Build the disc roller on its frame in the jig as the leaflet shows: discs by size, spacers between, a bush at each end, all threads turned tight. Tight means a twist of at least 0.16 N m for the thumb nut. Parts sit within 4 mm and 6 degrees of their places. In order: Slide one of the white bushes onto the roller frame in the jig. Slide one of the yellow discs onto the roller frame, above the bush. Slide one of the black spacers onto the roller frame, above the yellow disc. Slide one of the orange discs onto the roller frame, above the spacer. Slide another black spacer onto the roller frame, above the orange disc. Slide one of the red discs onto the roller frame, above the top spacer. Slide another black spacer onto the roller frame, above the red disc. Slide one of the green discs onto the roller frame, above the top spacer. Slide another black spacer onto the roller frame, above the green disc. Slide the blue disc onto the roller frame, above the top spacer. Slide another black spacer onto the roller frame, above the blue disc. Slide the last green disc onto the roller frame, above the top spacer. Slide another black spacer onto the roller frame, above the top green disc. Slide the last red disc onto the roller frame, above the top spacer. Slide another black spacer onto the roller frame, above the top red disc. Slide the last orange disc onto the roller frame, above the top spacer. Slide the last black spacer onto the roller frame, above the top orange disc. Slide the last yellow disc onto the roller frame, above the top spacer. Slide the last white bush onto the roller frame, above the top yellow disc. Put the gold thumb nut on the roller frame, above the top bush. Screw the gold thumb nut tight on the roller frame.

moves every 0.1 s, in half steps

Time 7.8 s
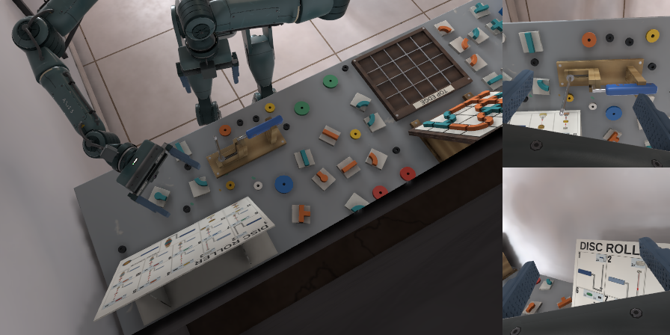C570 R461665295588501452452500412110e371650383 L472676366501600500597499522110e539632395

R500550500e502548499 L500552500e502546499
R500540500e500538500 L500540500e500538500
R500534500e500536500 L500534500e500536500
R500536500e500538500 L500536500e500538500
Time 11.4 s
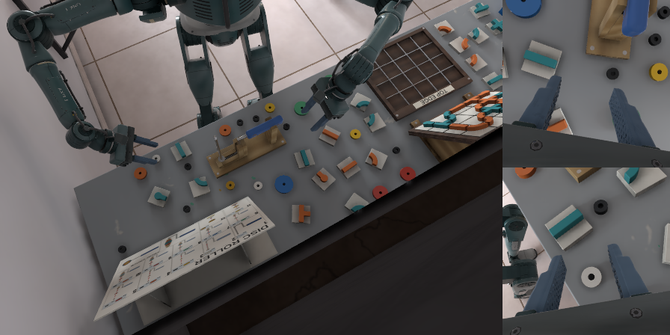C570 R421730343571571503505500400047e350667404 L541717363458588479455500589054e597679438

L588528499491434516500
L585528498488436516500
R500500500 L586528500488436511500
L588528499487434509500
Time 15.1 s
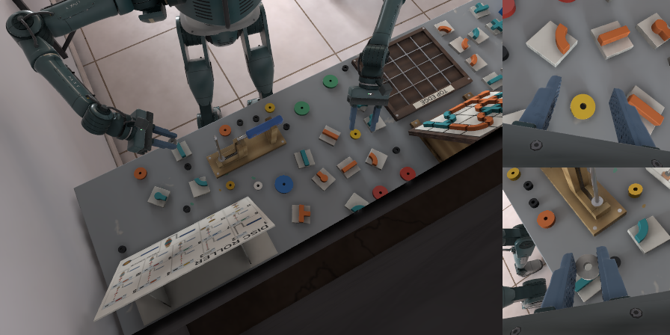C570 R442711346570571504505500400024e353663400 L582731363497571429400500504054e604678472

R579416508e531454472
R579416508
R577420509
R570428508
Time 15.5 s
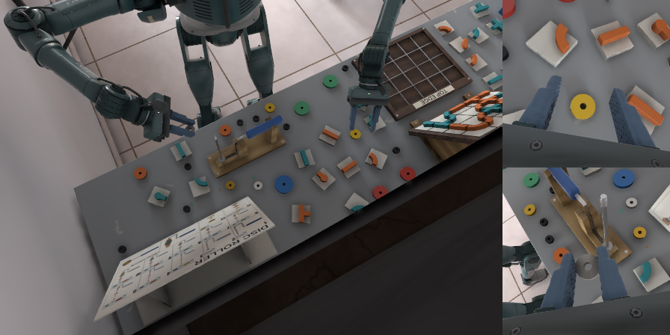C570 R458694348570571504505500400024e360654394 L582731363497571429400500504054e604678472

R556442507
R536460504
hold
R504496500
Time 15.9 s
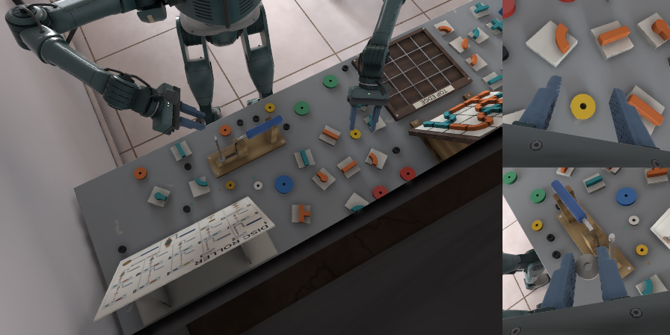C570 R464688348570571504505500400024e365650391 L582731363497571429400500504054e604678472

hold
R500500500
R502500490
R506502477
R508504464
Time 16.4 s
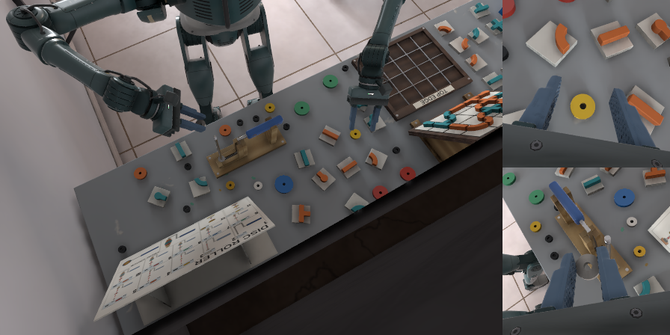C570 R465688346571571504505500400024e366650390 L582731363497571429400500504054e604678472

R509504461
R506502469
R506502486
hold
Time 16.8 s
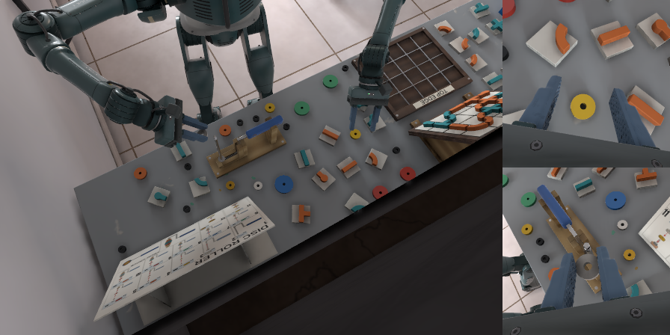C570 R466688340571571504505501400024e370650387 L582731363497571429400500504054e604678472

hold
hold
R514498501
R530500502
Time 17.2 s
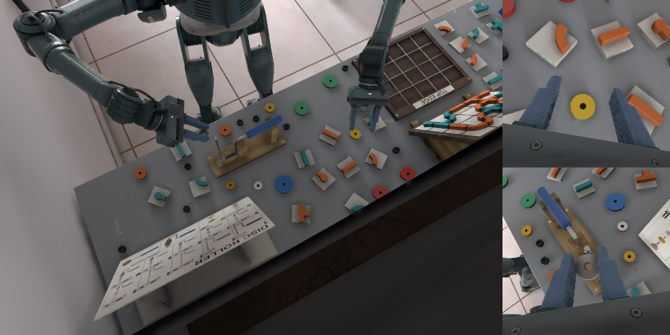C570 R468688340571571504505500400024e371650386 L582731363497571429400500504054e604678472

R535502502e525488487
R529506503e520486491
R519508501e511496494
R510512502
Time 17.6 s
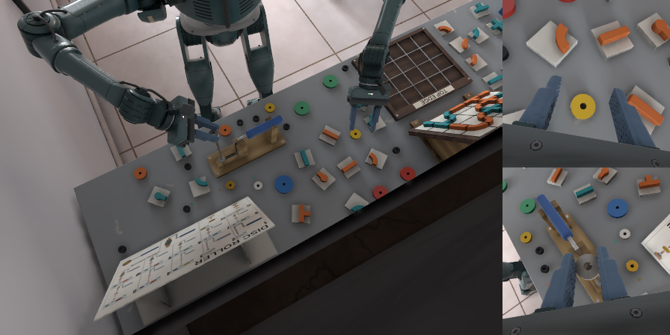C570 R473690341571571504505500400024e375648384 L582731363497571429400500504054e604678472

R503518501
R500522500
hold
R500506500
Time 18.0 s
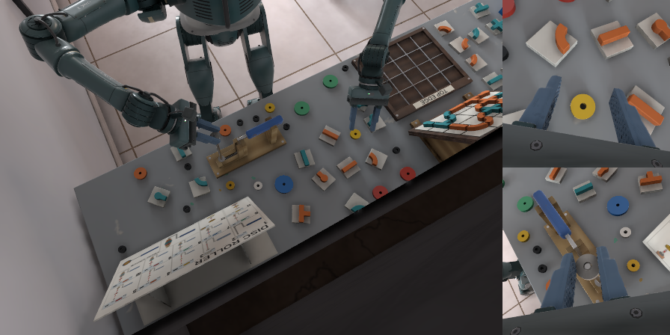C570 R474693341571571504505500400024e375650383 L582731363497571429400500504054e604678472

hold
hold
R500516500 L498504501
R500534500 L498510501
R500556500 L496516500
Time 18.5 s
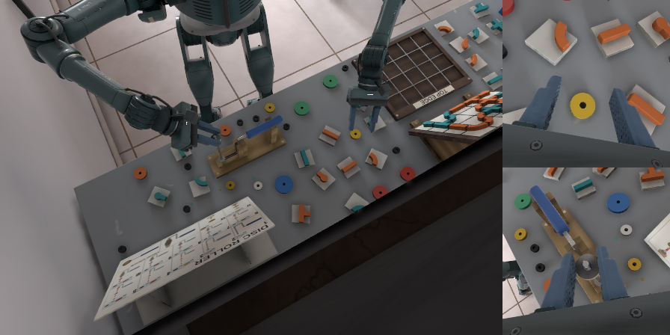C570 R474698341571571504505500400024e375651383 L582732363497571429400500504054e604678472

R500570500 L496520500
R498580501 L496522502
R498586501e502530492 L498522501
R498588501 L498520501
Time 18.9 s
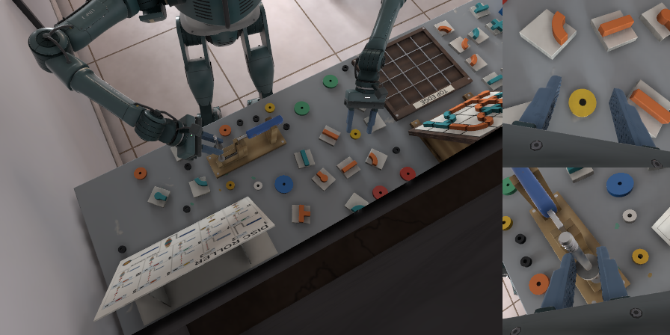C570 R473715341571571504505500400024e375658381 L581736363497571429400500504054e604679472

R500584500 L498520501
R500574500 L498518501
R500560500 L498516501
R498544501 L498514501
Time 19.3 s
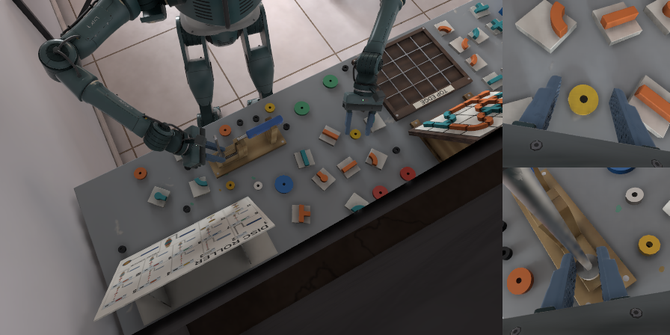C570 R474729340571571504505500400024e376665379 L581740363497571429400500504054e604681471

R500530500 L500512500500500500493
L500510500
R501506502 L500506500
R498502501
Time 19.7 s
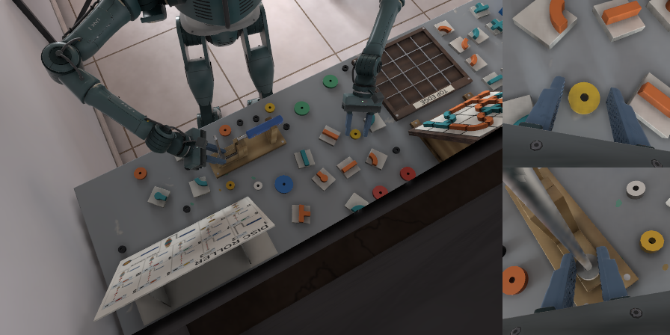C570 R474732340571571503505500400024e377667379 L581742363497571429400500504047e604681471

L500502500
R498502501500500500512 L500500500500500500475
L500500500
hold
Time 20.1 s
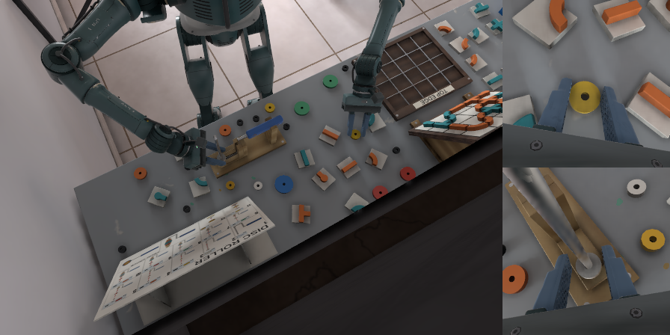C570 R473732341571571503505500400036e376667379 L581742363497571429400500504032e604681471

hold
R499496498 L500496500
R484488499 L492476498500498500500
R464476496500500500506 L478454496
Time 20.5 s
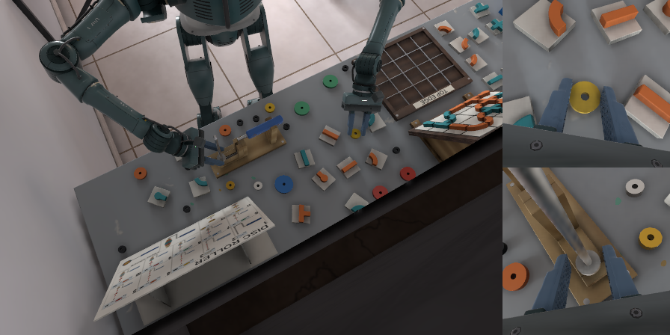C570 R471730341571571503505500400037e376667379 L580739363497571429400500504032e604681471

R439466496500502500500 L449442493500496500500
R421462492500504500500e445480541 L424442488500494500500
R412458492500506500500e441484547 L405446483500494500500
R414460491e446492547 L400452483500494500500
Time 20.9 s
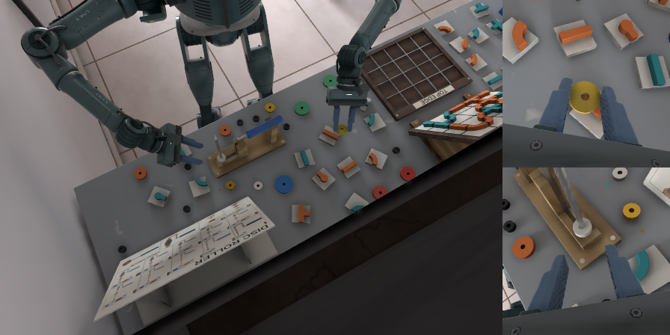C570 R455722339571571501501500400042e365664387 L563727361500571429400500500032e603682464

R426466494500504500500 L398454482500492500500
R445476495 L398456482500492500500
R470486498501502502500 L396456483500494500500e469512399
L397456485500494500500e459504393
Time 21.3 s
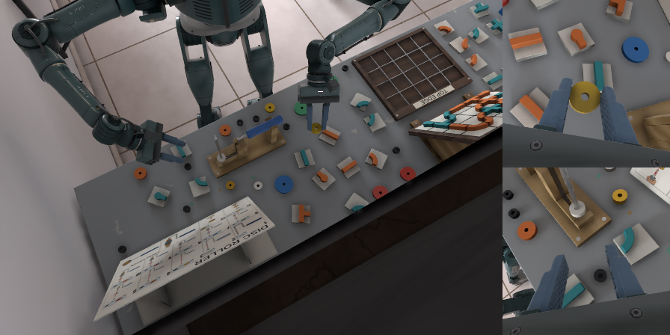C570 R445718339571571500500500400042e358664394 L542718357504570429400500495032e599685446

L399454484500494500500
R500502500 L399454484500494500500
L399454485500492500500
L399454488500492500500
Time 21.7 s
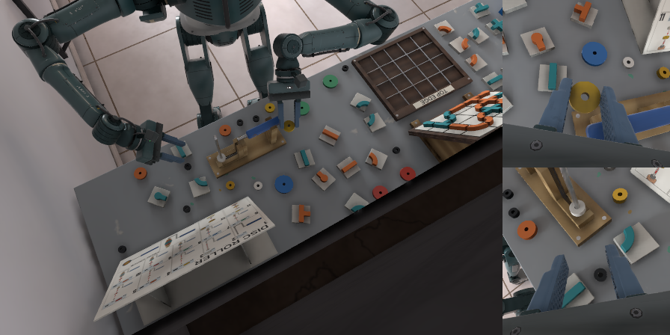C570 R445718339570571500500500400042e358664394 L521708354508570429401500489032e586685423

L399452488500492500500e414472405
L399452488500492500500
L395452490500494500500e401452424
L398456491501494502500e405428437
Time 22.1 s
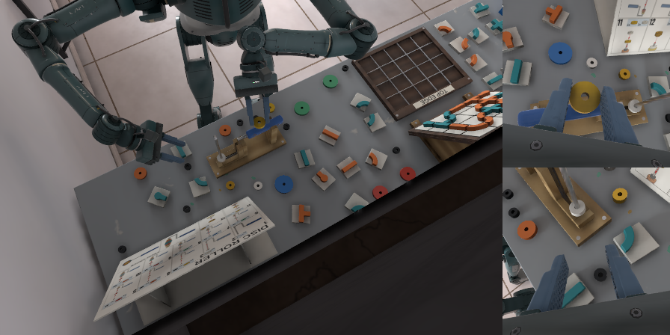C570 R445718338570571500500500400042e358664394 L499698352511570430401500484032e567678405

L399456493500494500500e408414451
L406460493500492500500e409420465
L420464495500494500500e417442476
L441474495501496502500e437454488
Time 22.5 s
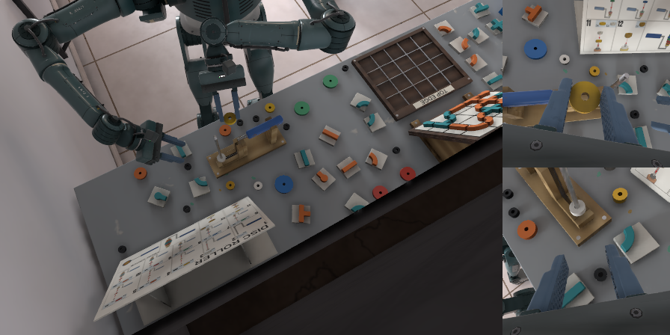C570 R445718339570571500500500400042e358664394 L481690351515571431402500479032e548662397

L467486497e466472495
hold
hold
hold
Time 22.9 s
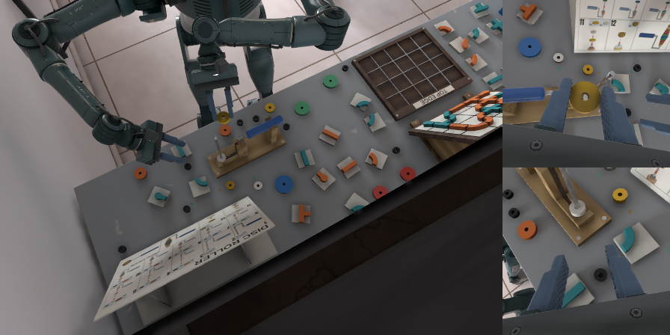C570 R445718339570571500500500400042e358664394 L478689350515571431402500478032e543659397

hold
L486500491
L474502485
L465502480
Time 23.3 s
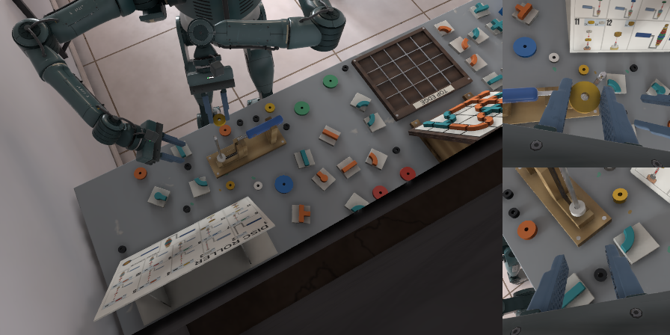C570 R445718339570571500500500400042e358664394 L475689348515571431402500478032e541659396

L467502481
L480502488
hold
L500500500
hold
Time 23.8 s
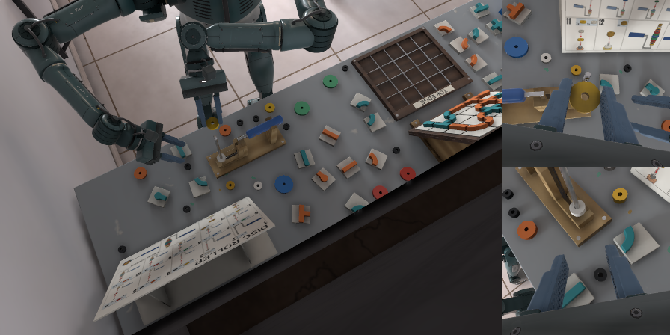C570 R445718339570571500500500400042e358664394 L471689346515571431402499478032e536659395

L501500497
L503500485
L506500469
L508502464
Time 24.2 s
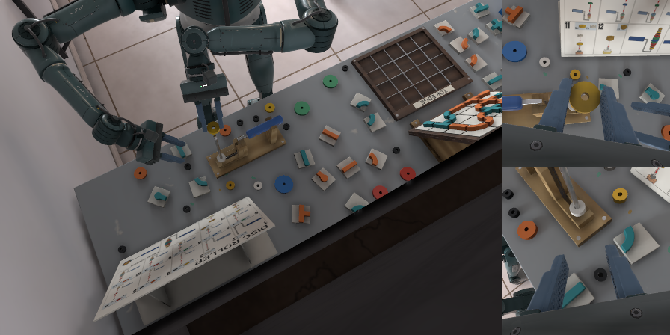C570 R445718339570571500500500400042e358664394 L472689342515571431402500478032e536659395

L506504469
L505504479
L502506490
L501512497
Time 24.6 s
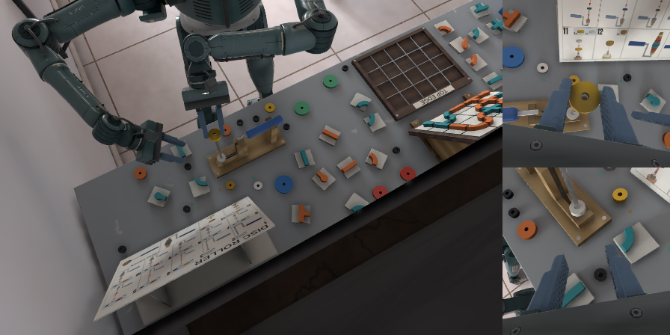C570 R445718339570571500500500400042e358664394 L473691338515571431402500478032e536660395

L500518500
L500514500
hold
hold
hold
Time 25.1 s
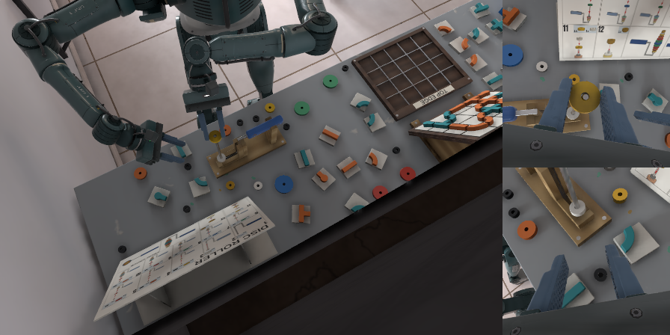C570 R445718339570571500500500400042e358664394 L473693338515571431402499478032e537661395

L500516500
L500534500
L498554501
L499572503
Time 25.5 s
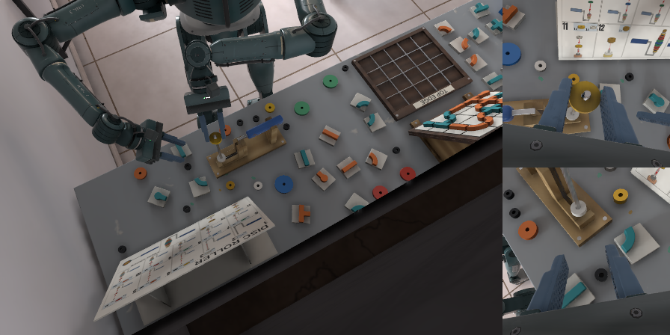C570 R445718339571571500500500400042e358664394 L472699339515570430402499479032e537663395

L500602500
L502588499
L499580503
L498580501
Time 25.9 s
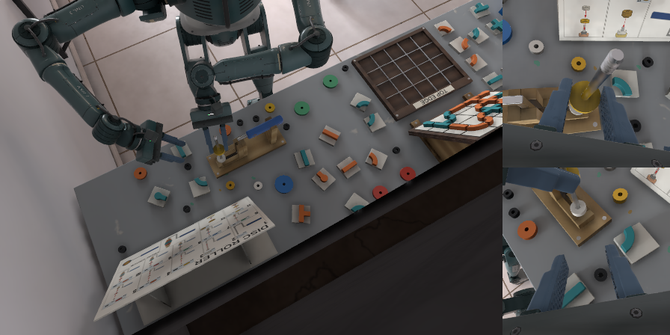C570 R445718339570571500500500400042e358664394 L472718338515570431402500478032e537673394

L498570501
L501556502
L501540502
L500528500
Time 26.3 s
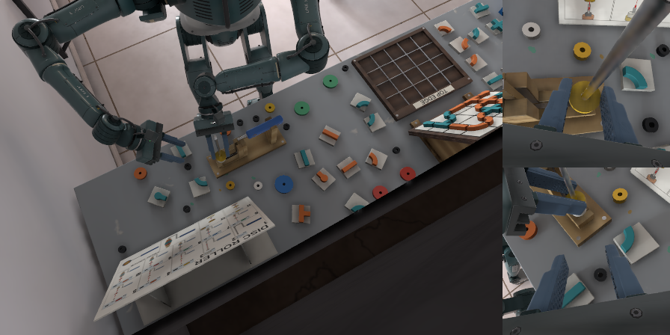C570 R445718339570571500500500400042e358664394 L473729338515570431402500478032e536680395

hold
L500504500500500500511
hold
hold
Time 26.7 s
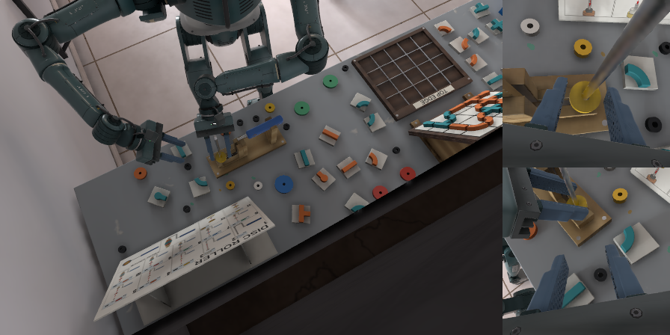C570 R445718339570571500500500400042e358664394 L473730339515570431402500478043e536681395

hold
R503500501 L499498503
R512502510 L495486516500502500500
R525506518 L489470531500506500500
R538510529500498500500 L483450541500516500500
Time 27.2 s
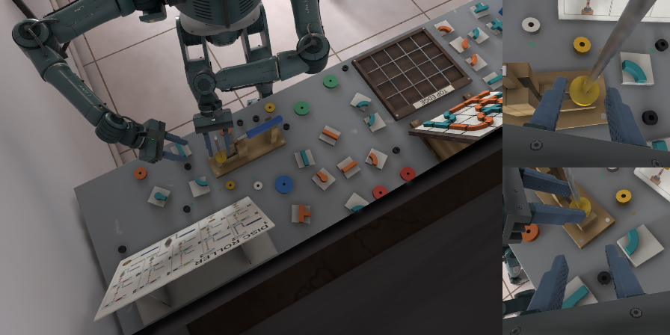C570 R447718340570571500500500400042e358664394 L472727342514570430402500480043e537679395

R547514536 L485438544500528500500
R554514542 L509432552500534500500e562454510
R560514545500498500500e518486483 L537436557500534500500
R560514545e524484481 L561448560500532500500
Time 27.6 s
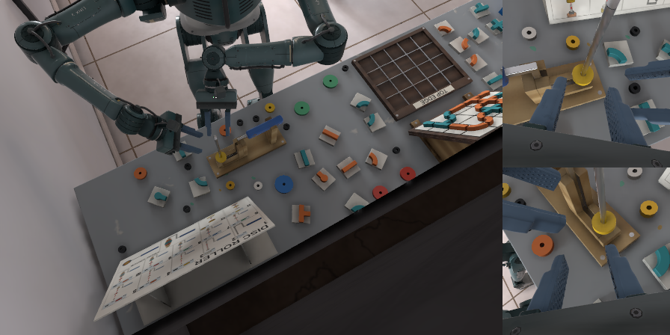C570 R459721349570571501501500400042e361662391 L473714352498570429400499502043e548671397

R560516545e528488476 L577462559502528499500
R561516547499498498500e530490475 L585472557502526499500
R562514549e540482472 L590480554500524500500
R559518548500498500500e546478471 L593492552500524500500
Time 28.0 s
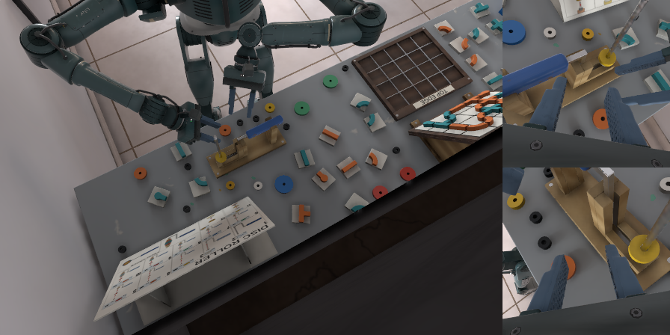C570 R471725358571571501502500400042e368659385 L490707364485570431402500521043e573667409

R560514545e552474470 L594500550500524500500
R560514545500498500500e561468470 L594512545500526500500
R561516547e577456470 L593528539500528500500
R563516546500498500500 L584548526500532500500
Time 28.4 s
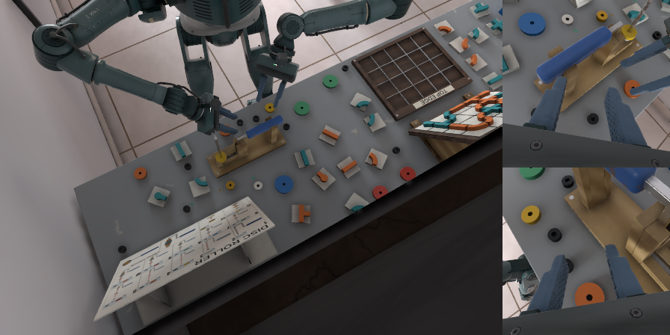C570 R484728368571571502503500400042e381652379 L509709374472570435408500539043e595670435

R560514545 L568566509500536500500
R555514543500498500500 L548582493500536500500
R548512540 L534588482500532500500
R538510529 L521576480499524498500
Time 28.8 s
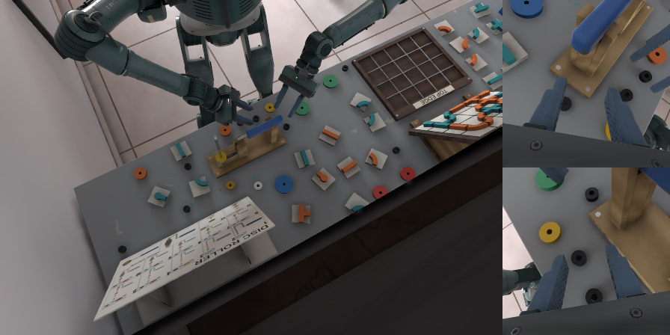C570 R496731377570571503504500400042e405639377 L520725373457571444421499561043e602676451

R529508521 L514558484499518498500e500508496
R516504512 L507532492e499498494
L503510496500504500500e498500496
R500500500
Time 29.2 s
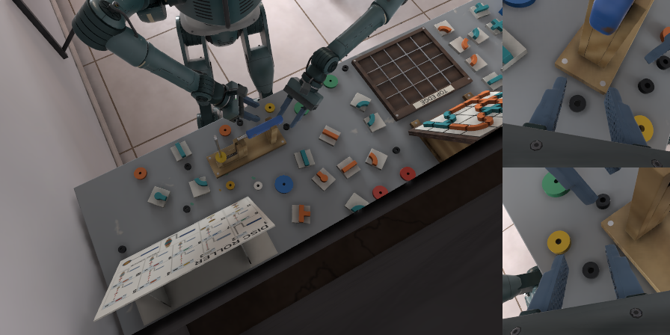C570 R500732380570571503504500400042e415634378 L522733371452570447426500567043e601677450

hold
hold
L500500500
R501506502
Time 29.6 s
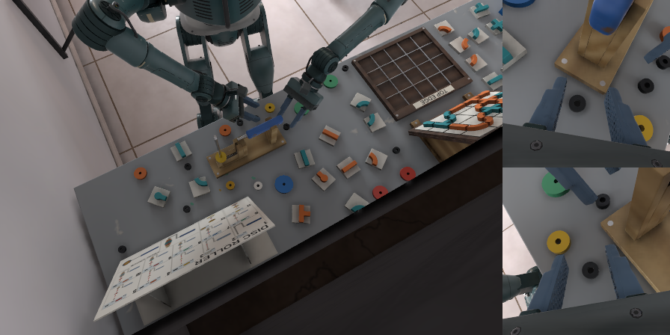C570 R500732379570571503504500400042e415634378 L522733371452571448426500567043e601677450

R502520504
R502532504e511524487
R501536502e502536483
R501532502500498500493
